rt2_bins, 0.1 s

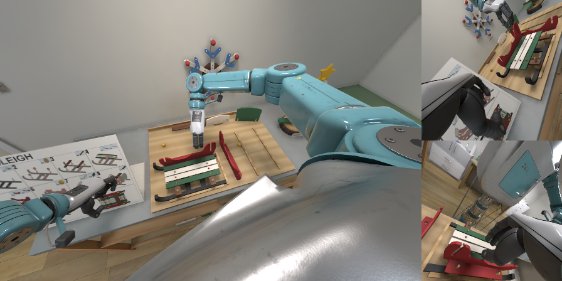R 412 -208 190, -6 6 -100, -76 64 9, 18, tips 15 30 124, 24 63 125, 6 63 125. L 399 157 166, 0 -1 -100, -70 71 0, 27, tips 16 -18 107, 16 -76 108, 6 -43 74. Base. Head -35 52. Camera 96 -43 653, 51 -35 -79, -57 -82 0

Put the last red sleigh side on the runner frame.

0 125 122 131 127 128 113 207 128 128 128 128 128 128 128 128 128 128 128 128 128 128 128 184 128 128 128 128 128 128 128 128 128 128 128 128 128 128
